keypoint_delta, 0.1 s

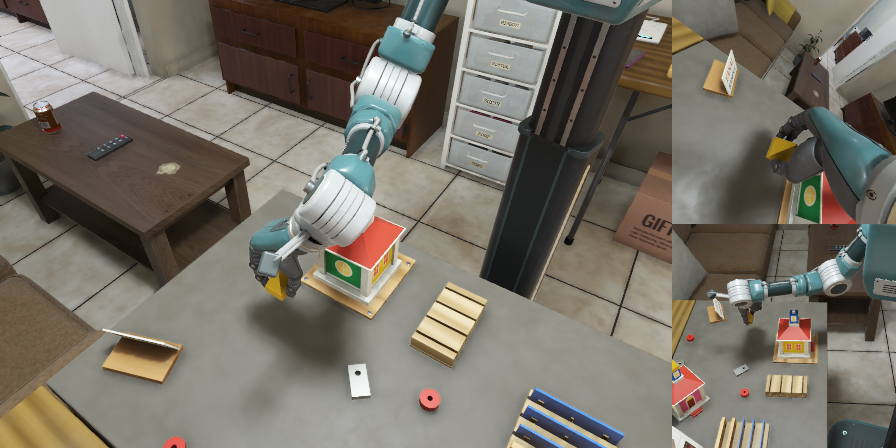R -94 563 479, 0 100 -1, -78 0 62, 28, tips 15 24 124, 24 66 126, 6 67 125, -10 41 58, -21 40 53. Base. Camera 1425, -1 68 74, 100 1 0

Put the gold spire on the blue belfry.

R517452514489500511511500491t504527491i498485496m499488496r499501499l500500500
